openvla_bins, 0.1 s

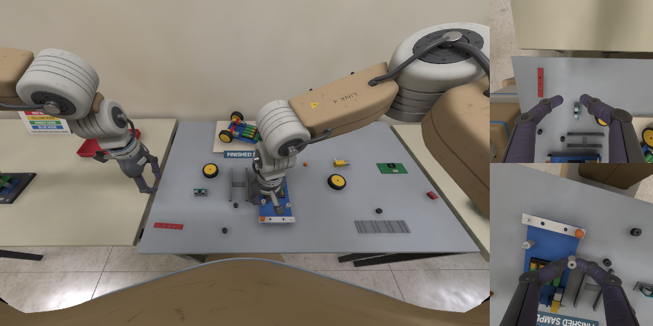R 60 120 526, 0 58 82, -98 17 -12, 7, tips 0 -11 145, 0 12 146. L -268 55 499, 0 58 82, -7 -82 57, 26, tips 0 22 146, 0 -21 147. Base. Head 0 54. Camera 1374, 0 -58 -81

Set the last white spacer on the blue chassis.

128 128 129 128 125 130 0 128 128 128 128 128 128 128 128 128 128 128 128 52 128 128 128 128 128 128 128 128 128 128 128
